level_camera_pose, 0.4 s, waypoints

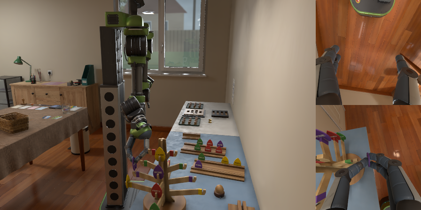R -91 431 854, -18 77 -61, -95 2 30, 0, tips 0 -6 144, 12 7 146, -12 7 146. L -154 517 2047, 0 100 0, -100 0 5, 126, tips 0 75 145, 12 -74 147, -12 -74 147. Base. Camera 1404, 0 24 97, 100 0 0
R477608464482577439405502530000t500500500i500500500m500500500 L461629762500600500400500505126t500500500i500500500m500500500 B500500500

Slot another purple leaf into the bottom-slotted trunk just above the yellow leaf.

R477609463480577439405499531000t500527482i500473484m500475486 B499499500
